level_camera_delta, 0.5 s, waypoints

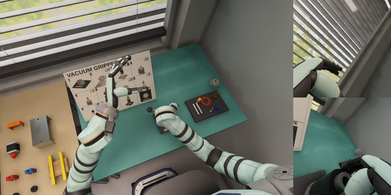R 152 836 329, -1 100 1, 64 0 77, 53, tips 15 4 105, 19 69 106, 4 69 105. L -12 414 279, 86 -12 49, 50 31 -81, 81, tips 13 10 103, 18 -89 104, 3 -89 105. Base. Camera 953, 4 90 44, 100 -4 0

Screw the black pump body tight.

R501501500500388499508t497498500i500504500m500506500 L502500501 B500500500
